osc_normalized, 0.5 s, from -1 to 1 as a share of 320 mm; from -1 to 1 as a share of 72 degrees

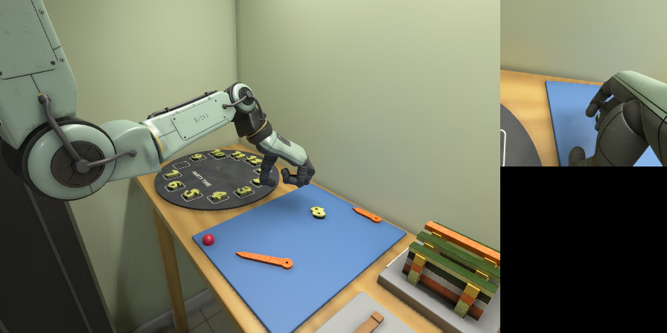R 313 417 913, 0 4 -100, 96 28 1, 33, tips 21 20 133, 21 92 135, 8 52 90, -13 49 80. Base. Camera 415 -185 1270, -28 85 -44, 95 32 0

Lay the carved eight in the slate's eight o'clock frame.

[0.262, -0.124, -0.056, -0.023, -0.009, -0.152, 0.42, 0.000, 0.000, 0.000, 0.000, 0.000, 0.000, 0.000, 0.000, 0.000, 0.000, 0.000, 0.000, 0.000, 0.000, 0.000]
